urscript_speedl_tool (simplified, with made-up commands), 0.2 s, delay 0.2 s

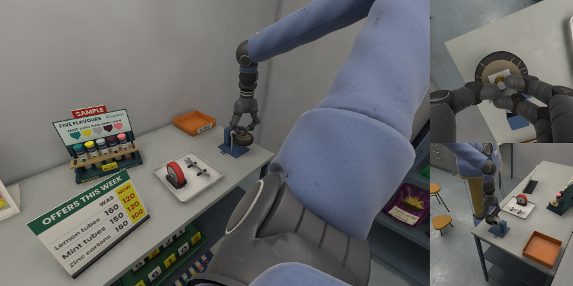R 137 452 760, 1 100 -1, -95 0 -32, 0, tips 0 -14 159, 15 13 161, -15 -1 157. Base. Head -62 34. Camera 579, 0 56 83, 100 0 0

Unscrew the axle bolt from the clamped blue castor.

speedl(in_tool([0.000, 0.014, -0.001, -0.01, -0.03, -1.88]), a=5)
rq_move(255)
set_thumb([0.000, 0.000, 0.000])
set_index([0.000, 0.000, 0.000])
set_middle([0.000, 0.000, 0.000])
set_base([0.000, 0.000, 0.00])
set_head([0.00, 0.00])
